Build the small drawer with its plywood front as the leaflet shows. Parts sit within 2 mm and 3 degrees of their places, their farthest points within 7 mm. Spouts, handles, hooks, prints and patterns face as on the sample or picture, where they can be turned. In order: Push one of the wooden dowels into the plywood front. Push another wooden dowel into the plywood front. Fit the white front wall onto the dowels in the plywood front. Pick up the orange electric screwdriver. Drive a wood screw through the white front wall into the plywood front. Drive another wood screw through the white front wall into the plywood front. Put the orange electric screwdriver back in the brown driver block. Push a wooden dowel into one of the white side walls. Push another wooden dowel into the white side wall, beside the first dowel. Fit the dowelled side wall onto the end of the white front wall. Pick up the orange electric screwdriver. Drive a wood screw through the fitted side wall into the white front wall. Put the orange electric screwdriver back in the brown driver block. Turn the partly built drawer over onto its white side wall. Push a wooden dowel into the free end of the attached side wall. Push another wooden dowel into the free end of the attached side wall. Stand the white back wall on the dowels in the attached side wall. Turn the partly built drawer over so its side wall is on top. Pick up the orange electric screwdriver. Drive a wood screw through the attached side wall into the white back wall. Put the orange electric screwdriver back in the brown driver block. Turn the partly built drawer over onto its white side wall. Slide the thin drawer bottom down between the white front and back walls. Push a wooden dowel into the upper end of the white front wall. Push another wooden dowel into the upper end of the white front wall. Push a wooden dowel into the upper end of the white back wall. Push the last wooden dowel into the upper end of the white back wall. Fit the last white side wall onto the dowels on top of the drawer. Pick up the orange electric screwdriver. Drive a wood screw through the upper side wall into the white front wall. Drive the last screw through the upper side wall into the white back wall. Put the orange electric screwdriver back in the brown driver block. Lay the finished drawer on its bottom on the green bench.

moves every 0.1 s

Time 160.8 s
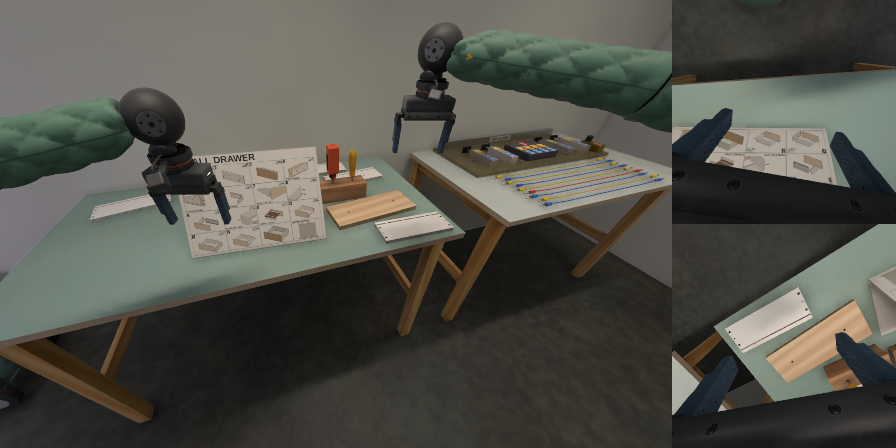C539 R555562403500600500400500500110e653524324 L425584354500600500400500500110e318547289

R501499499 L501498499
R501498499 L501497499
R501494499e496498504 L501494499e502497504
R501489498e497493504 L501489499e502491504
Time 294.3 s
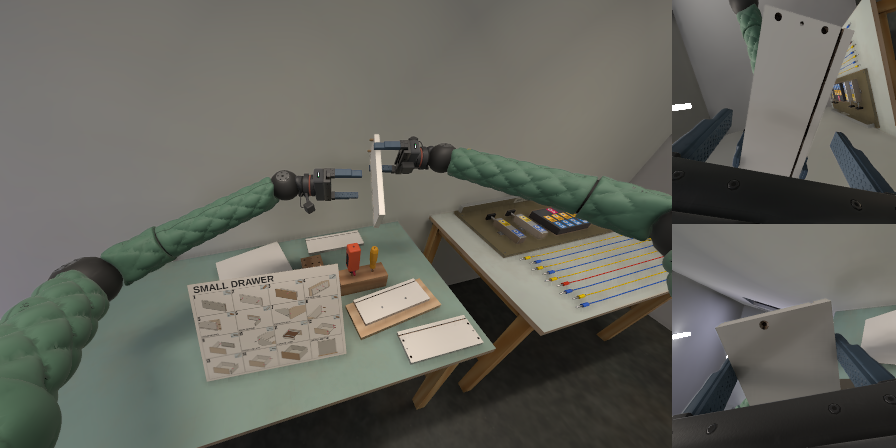C539 R528576424400500501500586550100e659567321 L518589403600500500500587550110e362608328

B500499500
B500495500
B501490500
B501484499
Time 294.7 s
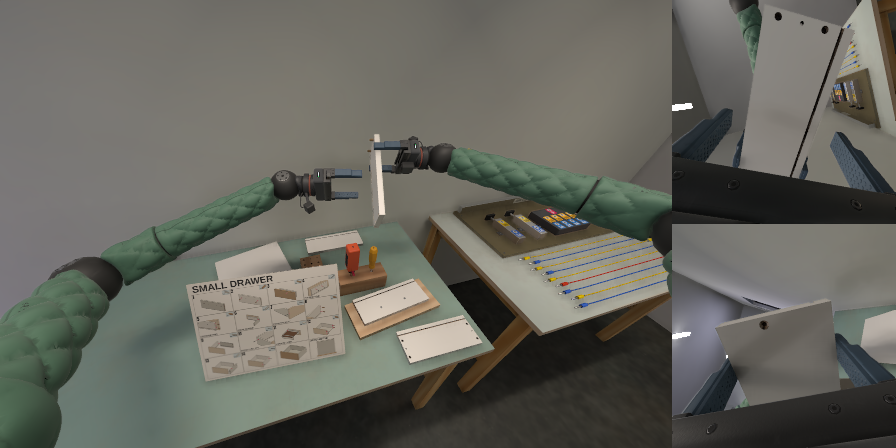C539 R528576424400500501500586550100e661567321 L518588403600500500500587550110e364608328

B501478499
B501473499
B502468499
B502463498
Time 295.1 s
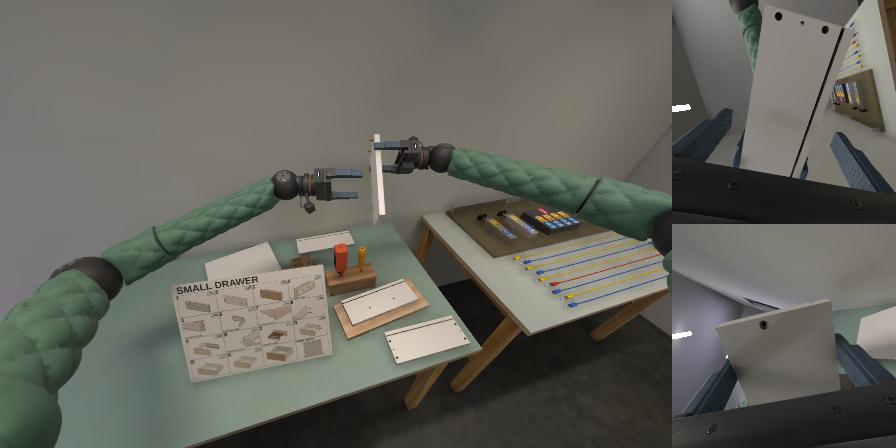C539 R528576424400500501500586550100e660567321 L518588403600500500500587550110e363608328

B502459499
B503455498
B503451498
L501498499 B503448498
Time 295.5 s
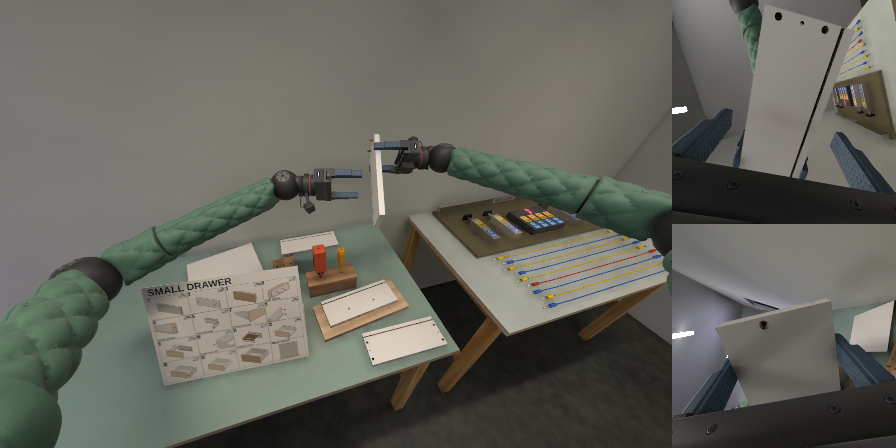C539 R528576424400500501500586550100e660567321 L518588403600500500500587550110e363608328

B503446498
B503443497
B503441497
B503439498
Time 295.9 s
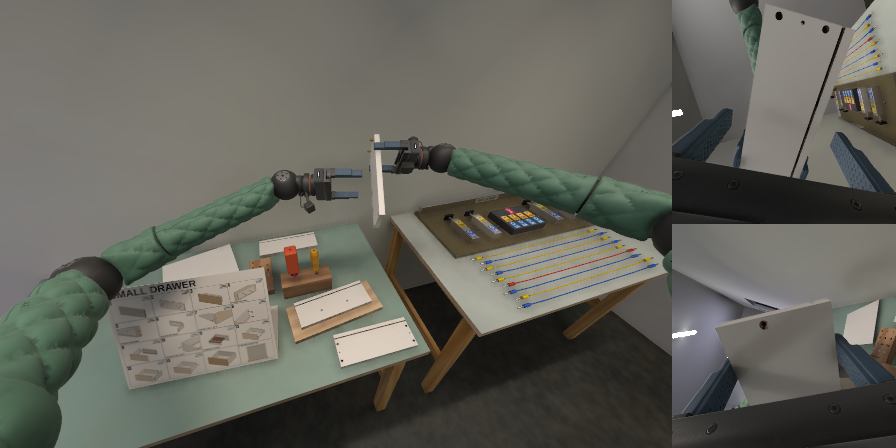C539 R528576424400500501500586551100e660567321 L518588403600500500500587550110e363607328

B503440498
B503440497
B504439497
B504440498
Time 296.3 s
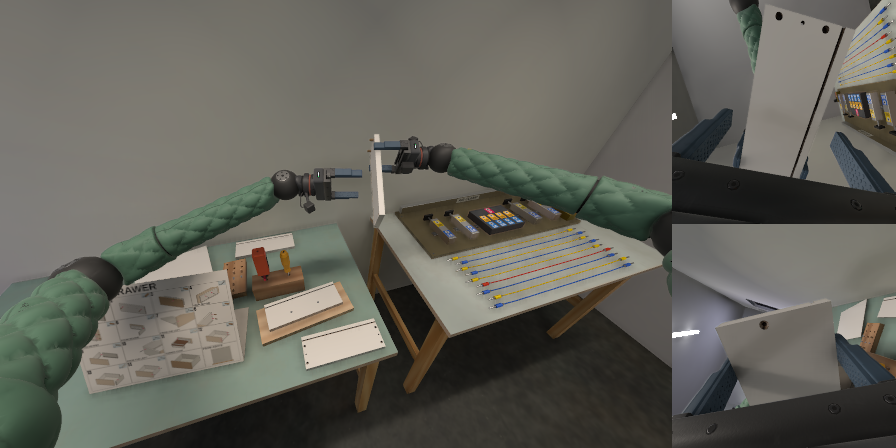C539 R528576424400500501500586550100e659567321 L518588403600500500500587550110e363608328

B503442498
B503445498
B503446498
B503450498
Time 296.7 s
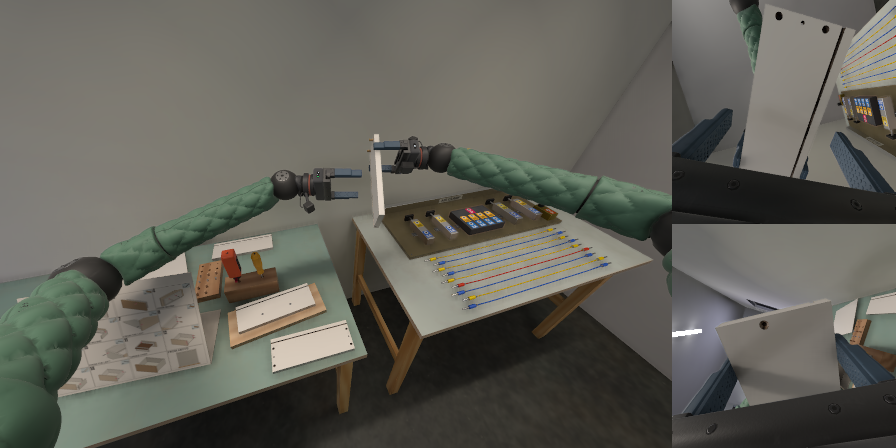C539 R527576424400500501500586550100e659567321 L518588403600500500500587550110e362608328

B502454498
B502459498
B502461499
B502467499
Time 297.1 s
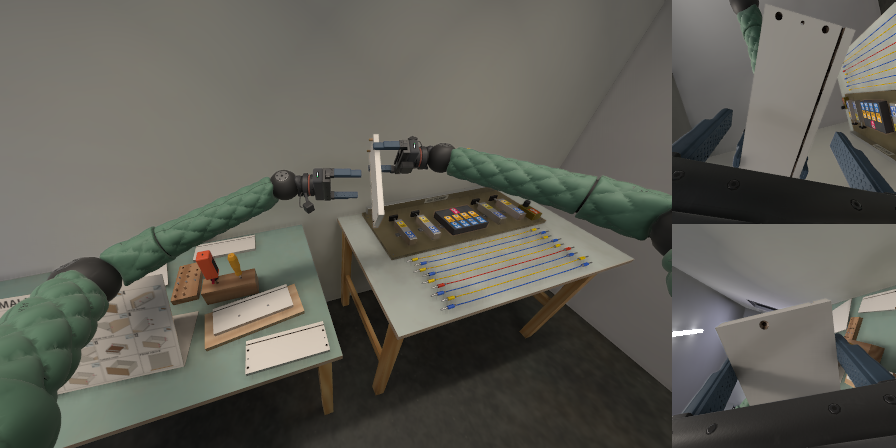C539 R527576424400500501500586550100e660567322 L517588403600500500500587550110e364608328

B502472499
B501477499
B501483499
B501489499
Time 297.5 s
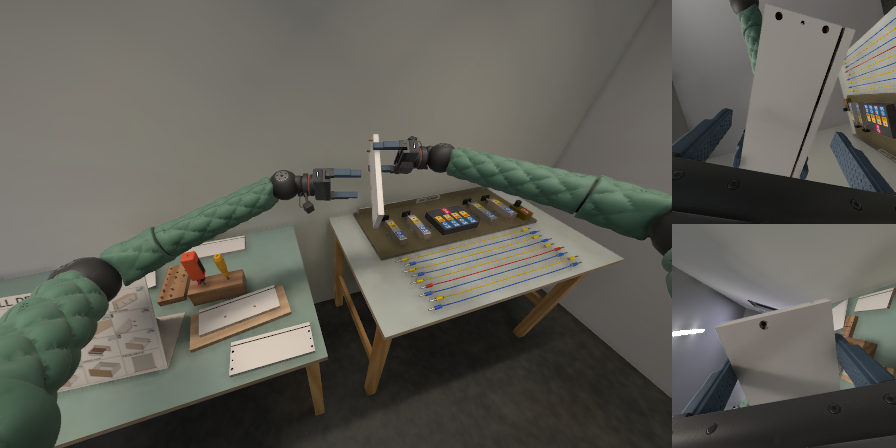C539 R527576424400500501500586550100e658567321 L517588403600500500500587550110e361608328

B500494500
hold
hold
hold
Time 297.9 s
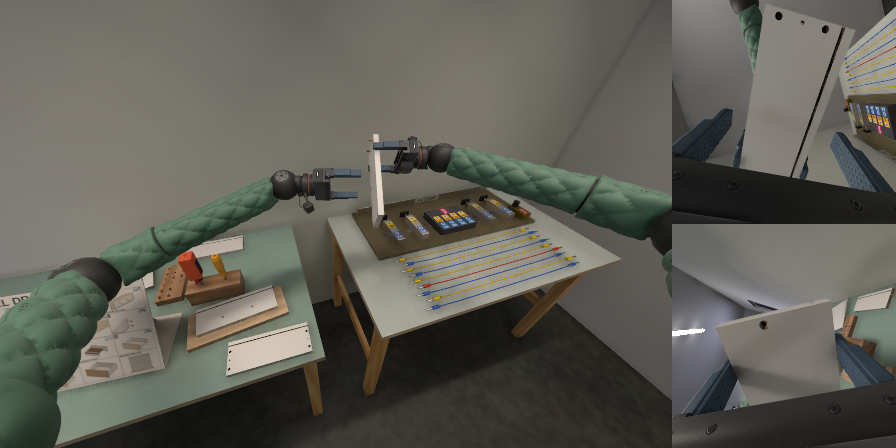C539 R527576424400500501500586551100e659567321 L518588403600500500500587550110e362608328

hold
R500499499500500500500 L499500498
L494505496501500503500
R499498498 L486512494503500506500
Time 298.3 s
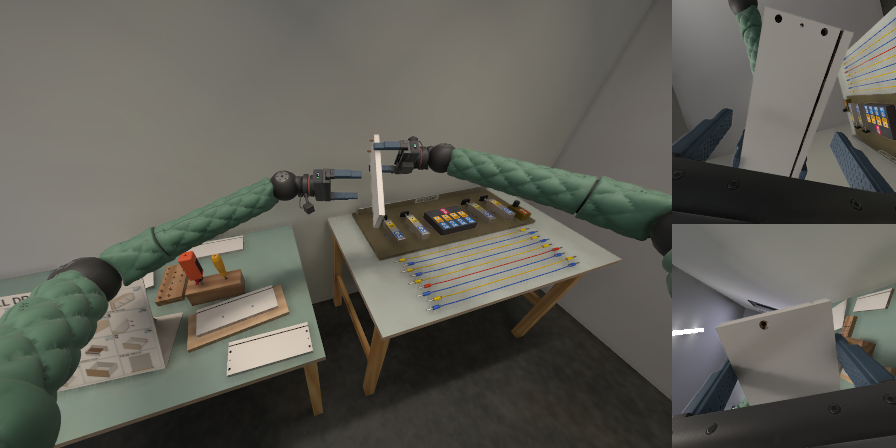C539 R528576424400500501500586551100e659567321 L518589403600501500500587550110e361607327

L475521491505500510500
L467530488506501514500e476480489
L462535486506501517500
L460537486507502518500
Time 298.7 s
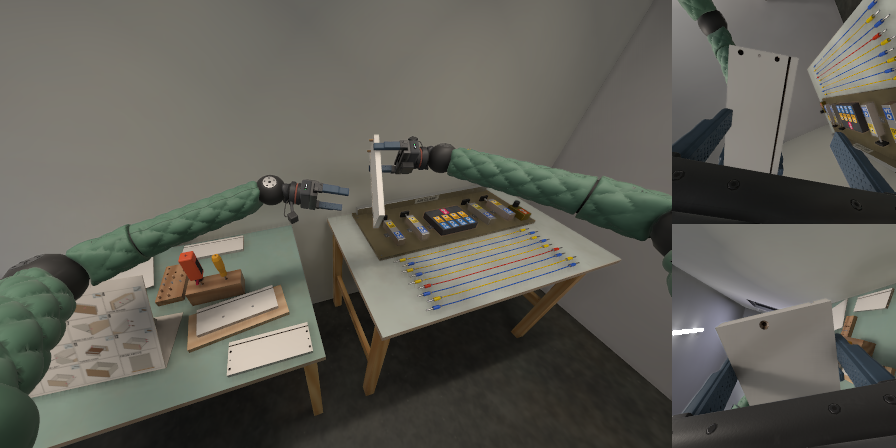C539 R528576424400500501500586551100e659567321 L505601398598520500484581557110e350598322

L460539485507502518500
L460539486507503518500e480479488
L460539485506503519500
L459538486506503519500
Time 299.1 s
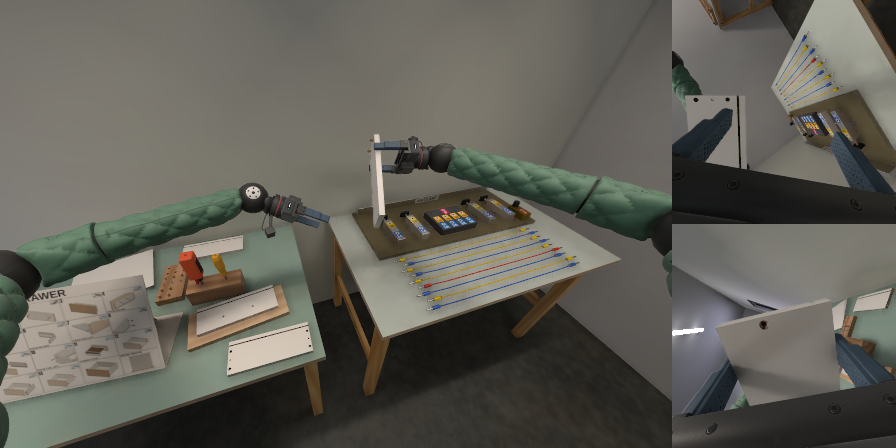C539 R528576424400500501501586551100e659567321 L489618393590545500466568565110e340588315

L459538485506504519500
L458538485506505519500
L459536486506505518500e491488492
L459537486505505518500e491488492
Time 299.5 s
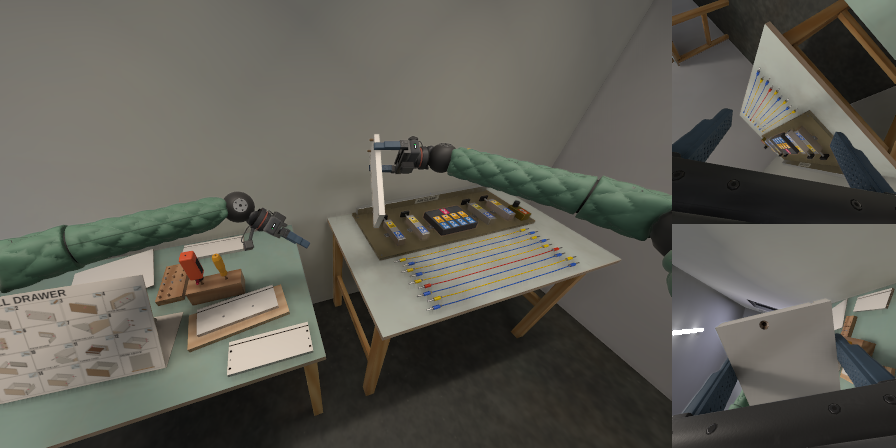C539 R528576424400500501501586551100e659567322 L471635387574567500455551573110e332582308

L460537486505505518500
L459537485504505519500
L459536485504506518500
L458536486504506518500
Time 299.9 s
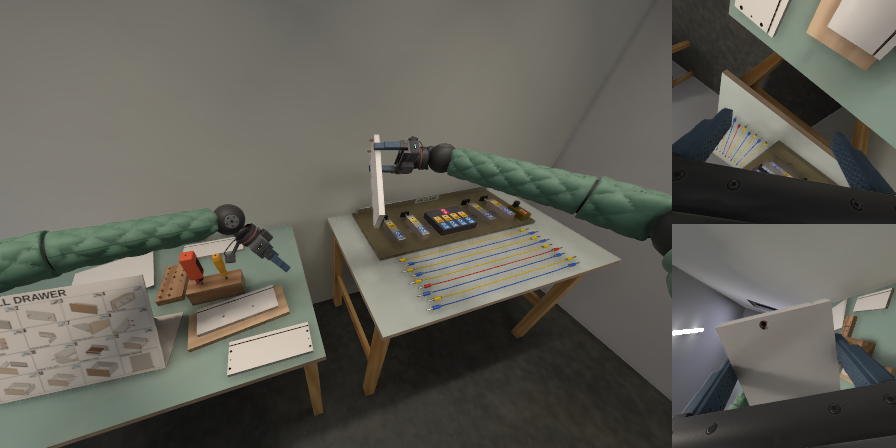C539 R528576424400500501501586551100e659567322 L456649382557582500450535579110e328579302

L458537485503506519500e497496497
L459535486503506519500
L458535486503507519500
L457536485502507518500
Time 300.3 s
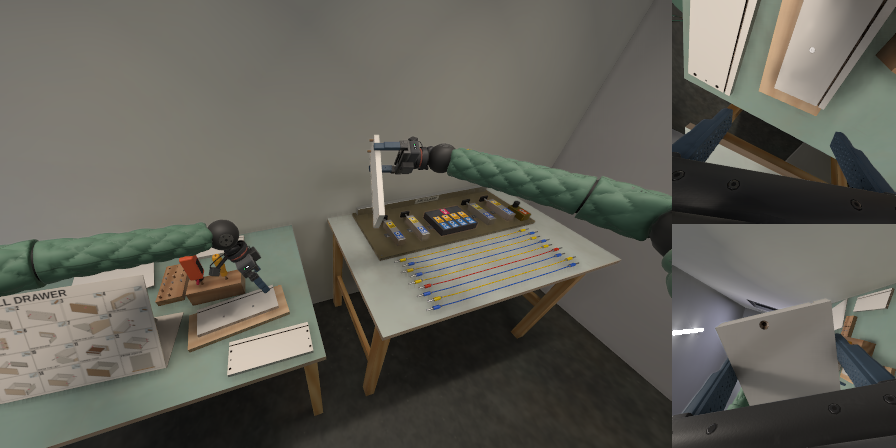C539 R528576424400500501501586551100e659568322 L435667376530595500451515586110e325578298

L458535486501507518500
L458535486501507518500e502502503
L465531488501506516500
L474526491501504512500
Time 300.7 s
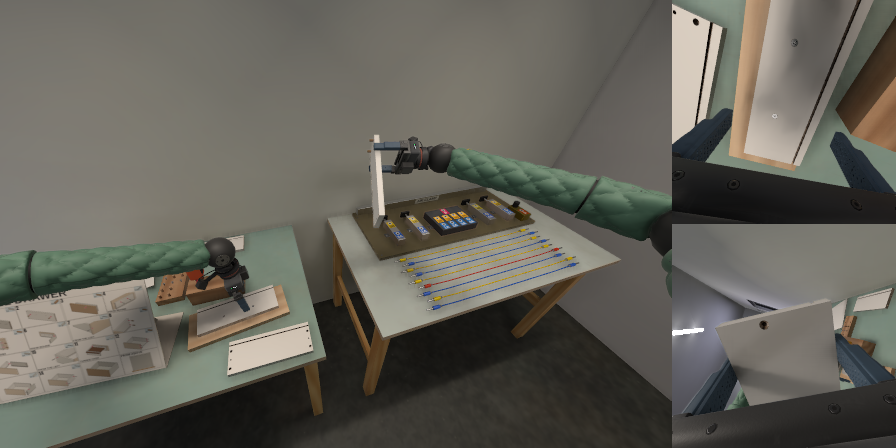C539 R528576424400500501501586551100e659568322 L420681371509600500457504590110e324578296

L485523494500503507500
L495518497500501503500
L500510499
hold
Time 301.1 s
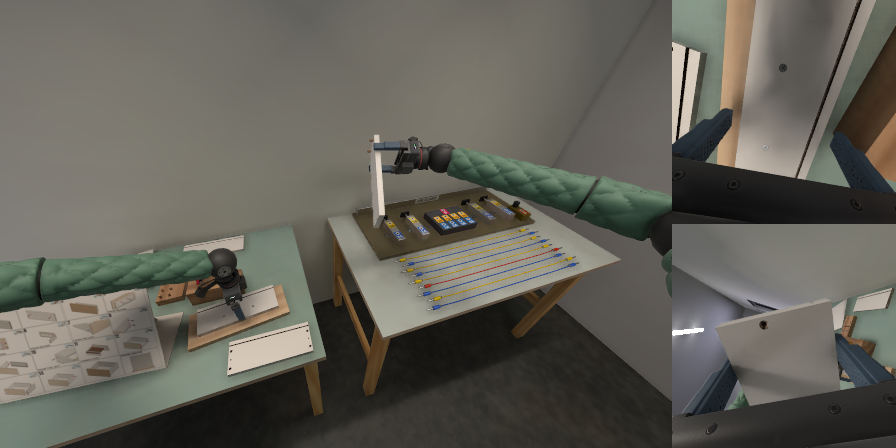C539 R528576424400500501501586551100e659568322 L414690370500600500459500591110e325581297

hold
hold
hold
L501498499
L502498500
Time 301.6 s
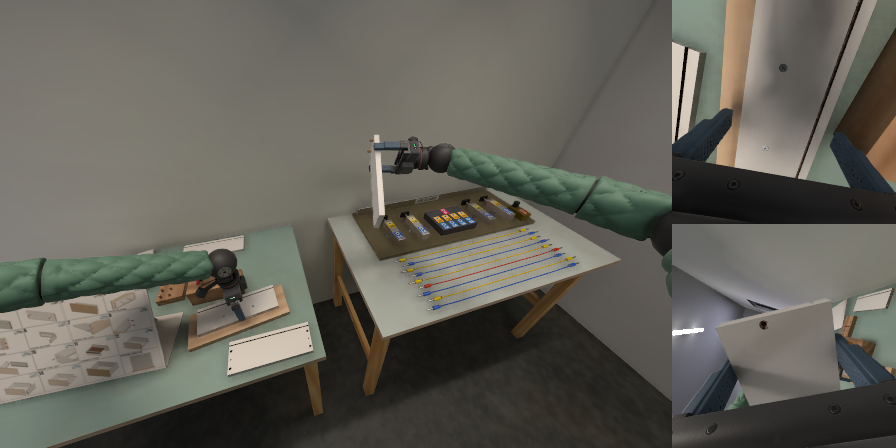C539 R528576424400500501501586551100e659568322 L415690370500600500459500591110e325581297

L503498500
hold
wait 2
L500500498
L500502498
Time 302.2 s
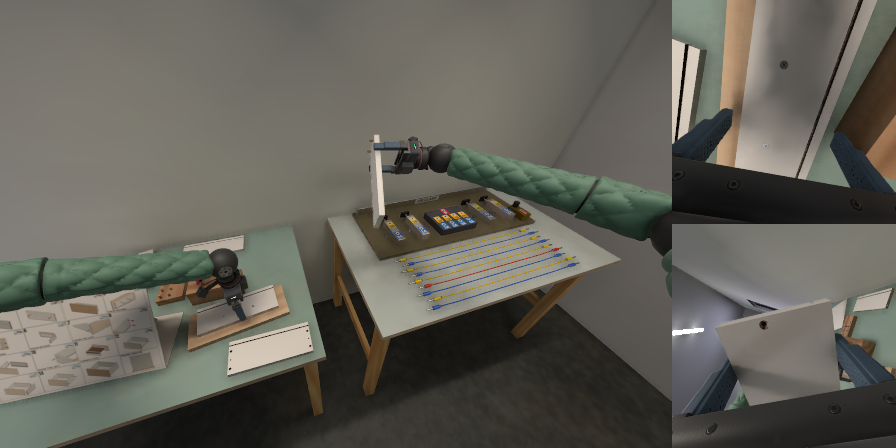C539 R528576424400500501501586551100e659568322 L415690370500600500459500591110e326581298

L499504499
L499504499
L499504499
L500504498500501500500
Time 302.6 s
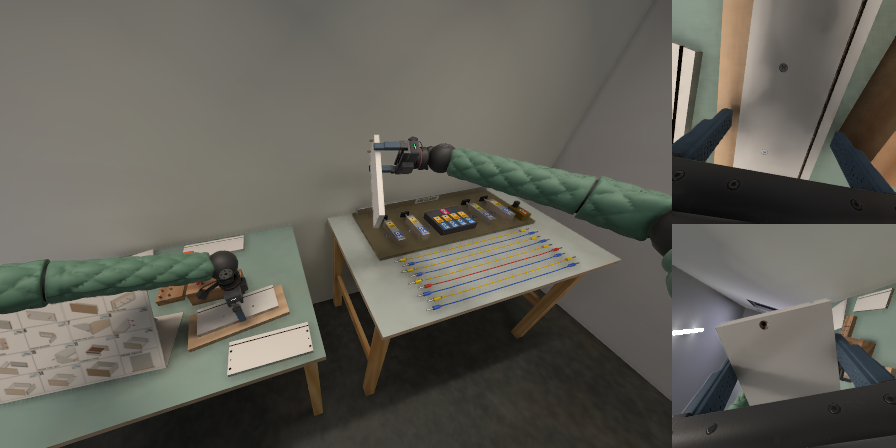C539 R528576424400500501501586551100e659568322 L415693370500600500459500591110e326582298

L500504498
L500504499
L500504499
L500505499
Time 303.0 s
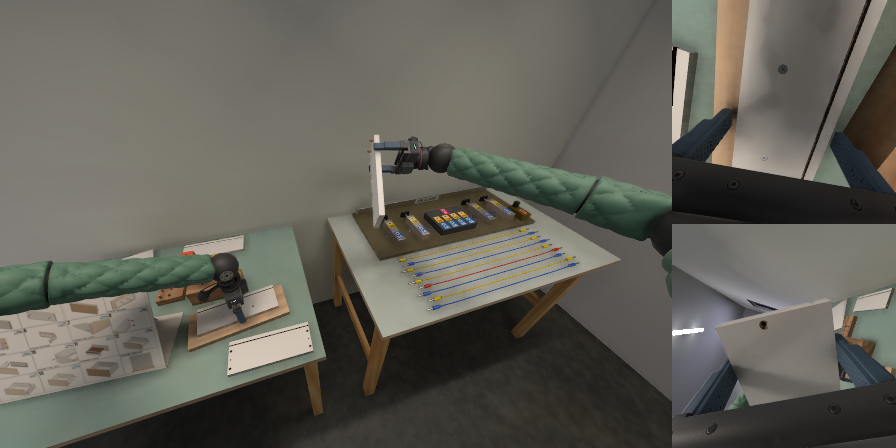C539 R528576424400500501501586551100e659568322 L415695370500600500460500592110e326583298

L500505499
L500503499
hold
hold
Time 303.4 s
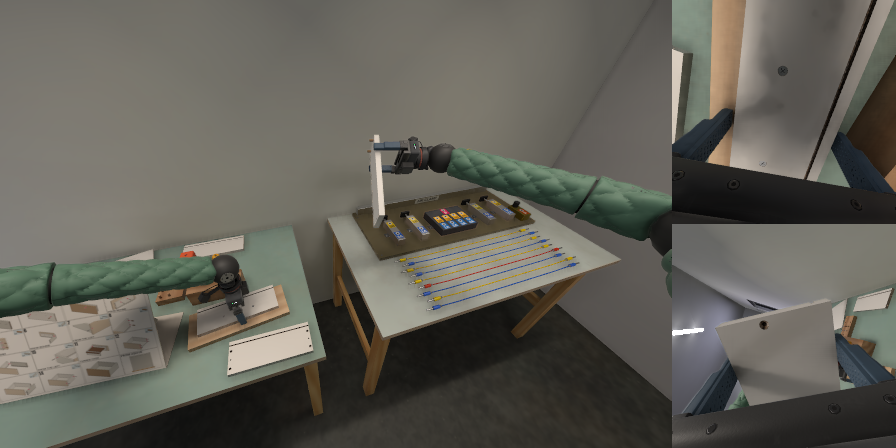C539 R528576424400500501501586551100e659568322 L415697369500600500460500592110e327584298

L501498499500500500460
L501498499500500500460
L500498499501500500460
L500499499501500500460
L500499499500500500490
L500499499500500500490
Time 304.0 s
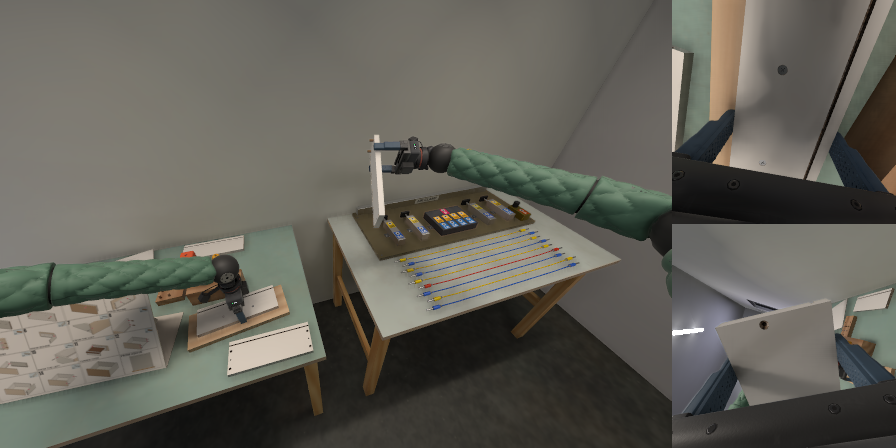C539 R528576424400500501501586551100e659568322 L415697369500600500460500592100e326584298

L500499499500500500490
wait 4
L501497499
L501490499
L501482499e501492505
